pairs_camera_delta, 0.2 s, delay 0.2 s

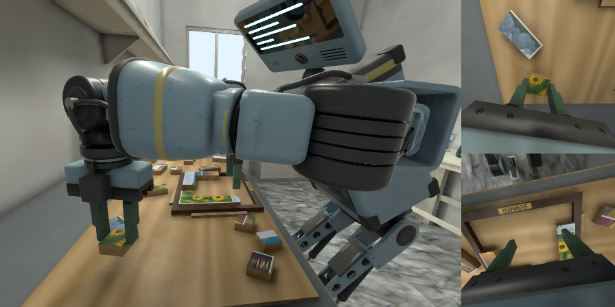R 6 72 618, -5 97 24, 19 25 -95, 91. L -186 132 346, -4 97 25, 99 6 -8, 38. Base. Camera 291, 4 -97 -25

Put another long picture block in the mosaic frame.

R: position x=-1 y=-32 z=+112 rotation rx=+0.5 ry=-5.2 rz=-1.6 | L: position x=+45 y=-30 z=+97 rotation rx=-0.9 ry=+30.5 rz=+7.8 grip=-8
